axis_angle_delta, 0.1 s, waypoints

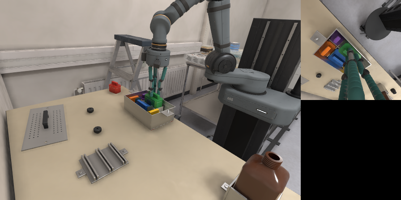R 398 -273 98, 1 0 -100, -100 3 -1, 22. Base. Camera 876 233 409, -60 -66 -45, -76 64 7

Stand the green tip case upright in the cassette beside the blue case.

position: 0.0 0.0 -0.5; rotation: -0.69 0.72 0.03 0.7; gripper: 0.0
base: 0.1 0.0 0.0
